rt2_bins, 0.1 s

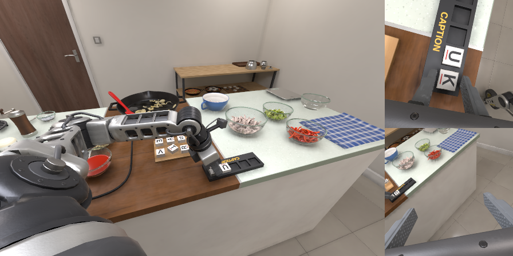R 277 -279 347, 75 33 -57, 38 -92 -4, 110. L 421 254 42, 36 -19 -91, -48 -88 0, 40. Base. Head 43 33. Camera 105 61 430, 62 57 -54, 68 -73 0

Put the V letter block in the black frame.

0 128 128 128 128 128 128 0 126 133 140 129 128 127 158 128 128 128 128 128
